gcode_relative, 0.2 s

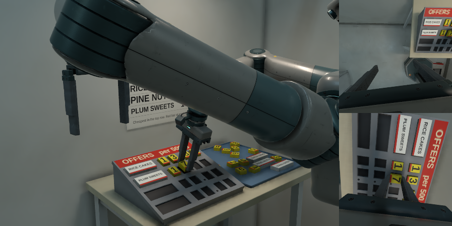R 587 11 100, 30 -4 -95, 94 -15 30, 39. L 500 418 335, 0 0 -100, 0 -100 0, 128. Base. Camera -121 850 510, 67 -72 -20, -73 -68 -2

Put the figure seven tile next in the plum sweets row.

T1 G91 G1 X0.8 Y-0.2 Z-1.5 A0.0 B0.0 C0.0 S33.1
